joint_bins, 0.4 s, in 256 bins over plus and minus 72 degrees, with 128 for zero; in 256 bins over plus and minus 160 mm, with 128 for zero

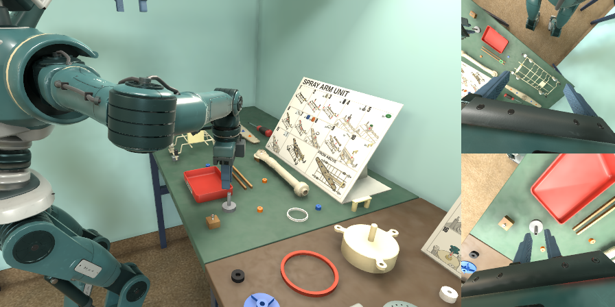R joints 90 97 -101 120 -96 80 -99, 312 -438 82, 1 0 -100, 84 55 1, 26. L joints 141 3 -93 66 -42 110 -109, 351 -27 493, 0 2 -100, -1 100 2, 110. Torso joints 391. Base. Camera -179 -884 466, 68 60 -42, 66 -75 0

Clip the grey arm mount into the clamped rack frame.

127 129 127 126 127 126 125 60 128 128 128 128 128 128 128 255 128 128 128 128
